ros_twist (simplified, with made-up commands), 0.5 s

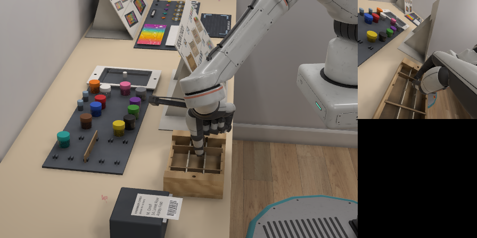R 554 261 49, -3 -8 -100, -33 -94 9, 0, tips 22 57 176, 24 75 178, 9 64 89, -14 61 79, -31 60 72. Base. Camera 801 1549 859, -13 -86 -49, -99 13 2

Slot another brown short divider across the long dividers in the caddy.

twist: {linear: {x: 0.001, y: 0.000, z: -0.018}, angular: {x: 0.00, y: 0.00, z: 0.00}}
gripper: {position: 0.000}
thumb: {thumb_x: -0.003, thumb_y: -0.019, thumb_z: 0.007}
index: {index_x: -0.003, index_y: 0.020, index_z: 0.008}
middle: {middle_x: 0.000, middle_y: 0.000, middle_z: 0.000}
ring: {ring_x: 0.000, ring_y: 0.000, ring_z: 0.000}
little: {little_x: 0.000, little_y: 0.000, little_z: 0.000}
cmd_vel: {linear: {x: 0.000, y: 0.000}, angular: {z: 0.000}}
